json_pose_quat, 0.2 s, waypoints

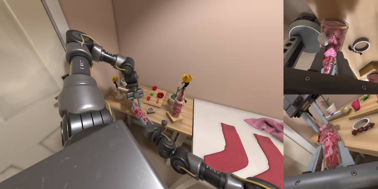R 335 362 51, 13 98 -16, 89 -19 -43, 36. L 346 462 83, -5 -33 -94, 98 -20 2, 29. Base. Head 54 39. Camera 101 70 568, 46 63 -63, 81 -59 0
{"right": {"position": [0.335, 0.362, 0.051], "rotation": [0.524, -0.669, -0.364, -0.381], "gripper": 0.036}, "left": {"position": [0.346, 0.462, 0.083], "rotation": [0.117, 0.764, 0.622, -0.125], "gripper": 0.029}, "base": [0.000, 0.000, 0.000], "head": [0.942, 0.683]}

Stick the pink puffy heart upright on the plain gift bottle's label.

{"right": {"gripper": 0.027}, "left": {"rotation": [0.116, 0.764, 0.622, -0.124], "gripper": 0.043}}
